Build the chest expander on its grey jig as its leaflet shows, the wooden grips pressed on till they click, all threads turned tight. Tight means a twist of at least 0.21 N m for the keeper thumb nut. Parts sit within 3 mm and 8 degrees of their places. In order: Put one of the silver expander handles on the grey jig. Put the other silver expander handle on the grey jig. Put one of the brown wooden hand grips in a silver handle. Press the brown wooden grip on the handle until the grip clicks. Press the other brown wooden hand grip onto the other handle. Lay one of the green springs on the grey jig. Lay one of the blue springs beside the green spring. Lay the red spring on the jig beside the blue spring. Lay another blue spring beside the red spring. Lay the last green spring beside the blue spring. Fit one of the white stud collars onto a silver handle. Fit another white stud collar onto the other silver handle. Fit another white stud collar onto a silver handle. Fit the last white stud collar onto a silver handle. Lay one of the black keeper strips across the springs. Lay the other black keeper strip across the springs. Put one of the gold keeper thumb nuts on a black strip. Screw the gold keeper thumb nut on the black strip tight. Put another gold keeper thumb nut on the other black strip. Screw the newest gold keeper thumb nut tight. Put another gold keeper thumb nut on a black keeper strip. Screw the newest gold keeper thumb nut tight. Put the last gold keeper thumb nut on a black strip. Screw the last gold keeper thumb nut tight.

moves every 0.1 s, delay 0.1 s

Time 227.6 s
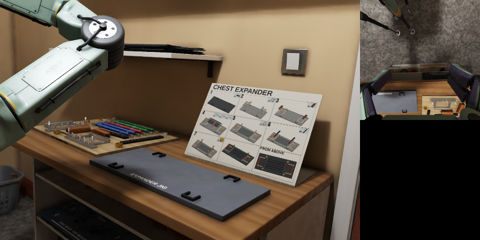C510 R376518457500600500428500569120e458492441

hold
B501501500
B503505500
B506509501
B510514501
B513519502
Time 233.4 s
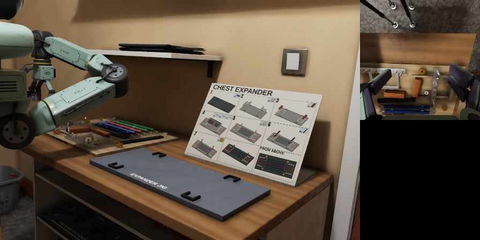C510 R368549575500600500425500566120e445521542

R517511521e505499492
R512512524
R508512526
R505511526501501500500
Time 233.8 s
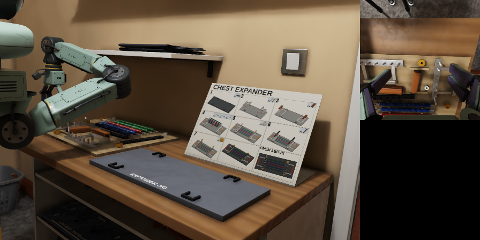C510 R375554585500600499426500567120e447522540

R505511526
R502511527
R498511527
R496510527
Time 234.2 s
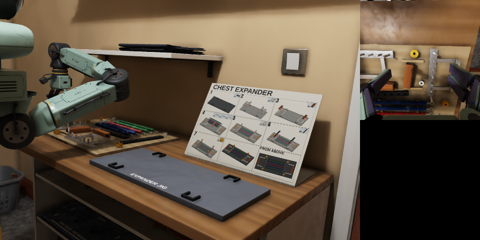C510 R376559597500600499426500567120e445525545

R496511528
R494515534501501500500
R491518538
R491518535500501499500
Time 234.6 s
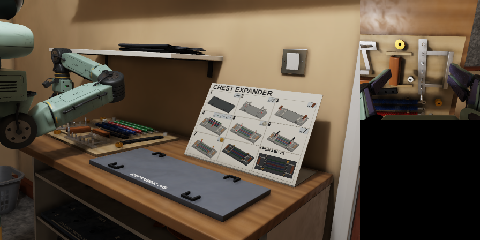C510 R373566612500600500427500568120e437528555

R493516525
R496513513
R499510505
R500505501
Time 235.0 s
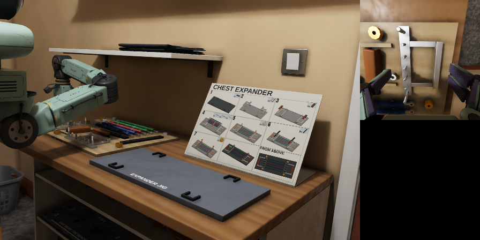C510 R370572621500600499427501568120e432530559

hold
hold
R500510501501500501500
R501521501
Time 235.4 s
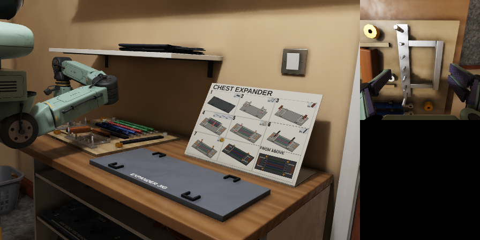C510 R370573621500600499427501568120e433531559

R501521501
R500515500
R500507500
hold
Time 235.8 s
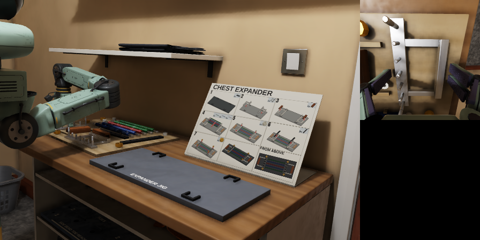C510 R370581622500600500427500568120e434535559

hold
R500500500500500500475
hold
hold
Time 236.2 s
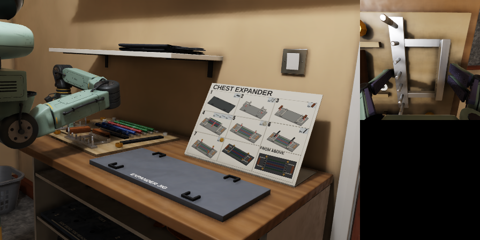C510 R370582622500600500427500568119e434535559

hold
hold
R499500500
R499499500
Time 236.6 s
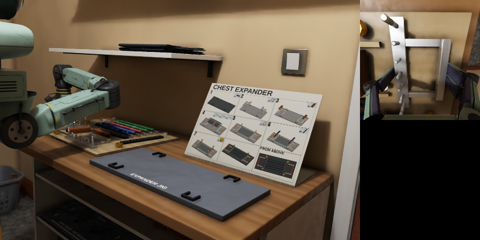C510 R370582622500600500427500568107e434535559

R500493499
R502486496
R509480489
R515477481
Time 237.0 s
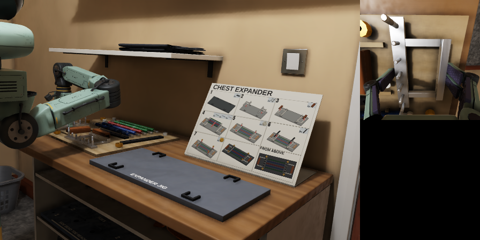C510 R371578621499600500427500568107e435534559

R523478471
R528481463
R532484457
R533486456e528485452
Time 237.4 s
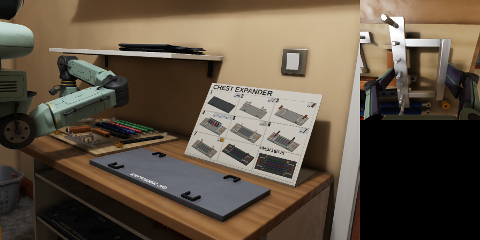C510 R382570607499600501427499568107e444531548

R533488457499499500500e525484449
R534489455e524493448
R534491455
R535493455e519504448
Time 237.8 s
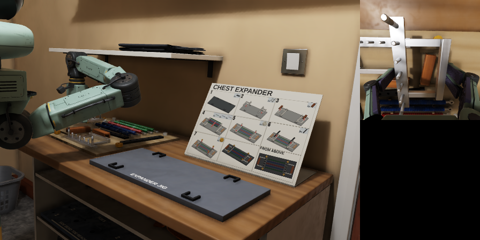C510 R397566589499600501426499568107e457527528

R534495456e513495441
R534496456e509496440
R534496456e505496437
R534497456499499500500e500497437
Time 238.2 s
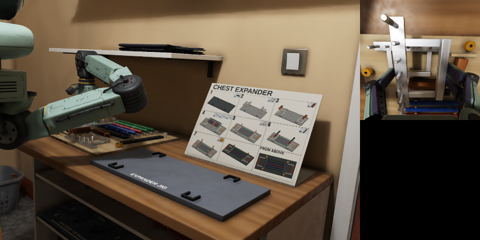C510 R413565571499600501426499567107e464527503

R533499456e497503439
R534500456e491501436
R533500457e483494436
R534501455e479497437
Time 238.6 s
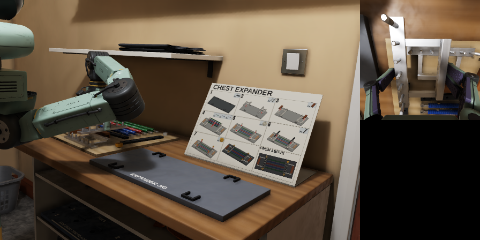C510 R428566552499600501425499567107e464528475

R534502456e476501442
R533504457e474503447
R534505456499499499500e470501450
R533506457e470503455
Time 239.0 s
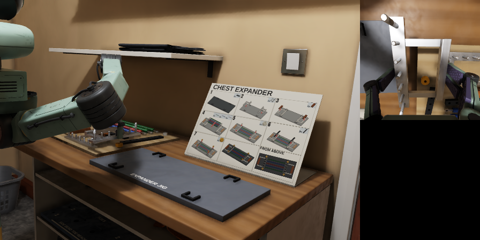C510 R443568534499600500425499566107e455529449

R530506461e472503463
R525506467e473497471
R518505477e481497481
R511504487e491501490
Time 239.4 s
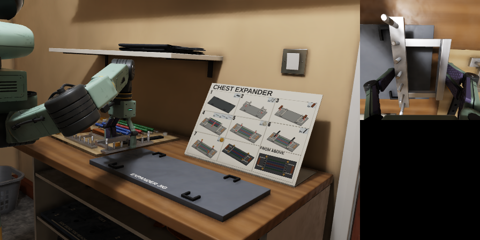C510 R456571518500600500425500566107e443530432

R505501495500500500500e497502496
R501499499e499500499
R500498500
hold
